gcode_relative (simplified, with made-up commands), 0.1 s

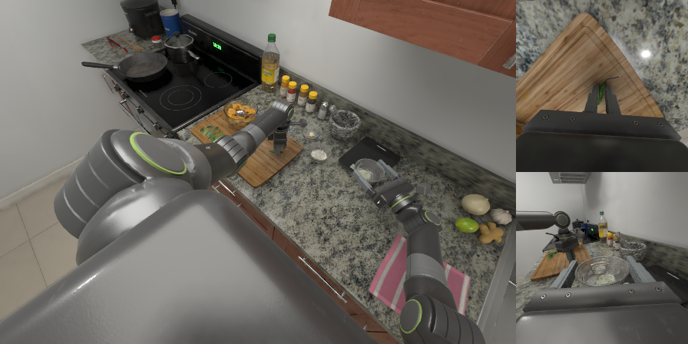R 655 100 1068, 34 94 0, 94 -34 0, 90. L 590 429 942, 0 0 -100, -69 -72 0, 12. Camera 109 54 1631, 41 42 -81, 71 -70 0

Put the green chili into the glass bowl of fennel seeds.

T1 G91 G1 X0.0 Y0.0 Z0.0 A0.0 B0.0 C0.0 S80.2
T2 G91 G1 X0.0 Y0.0 Z0.0 A0.0 B0.0 C0.0 S10.9
